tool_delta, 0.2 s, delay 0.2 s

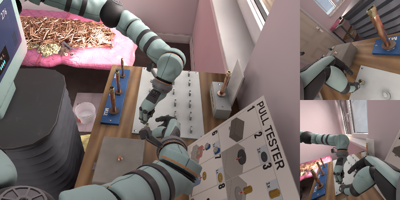R 28 497 383, -58 57 58, 70 0 71, 21, tips 12 16 104, 13 62 105, 5 36 62. L 17 617 504, 0 100 0, 57 0 82, 13, tips 13 -21 104, 13 -57 105, 5 -36 62. Base. Camera 668, 3 72 69, 100 -4 0

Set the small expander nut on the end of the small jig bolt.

R500500500500500500499t500500500i500500500m500500500 L500500516500500500501t500500500i499501500m500500500 B500500500
